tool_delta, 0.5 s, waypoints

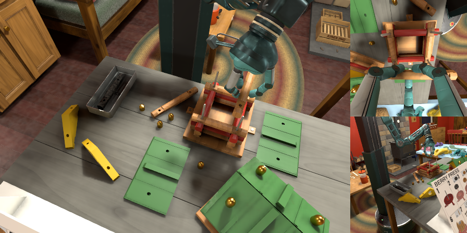R 178 417 372, 6 100 -1, 80 -4 60, 24, tips 0 -19 150, 15 9 150, -21 12 153. Base. Camera 590, 2 82 57, 100 -2 0

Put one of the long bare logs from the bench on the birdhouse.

R488506509501500497486t500503498i493497497m512493495 B500500500
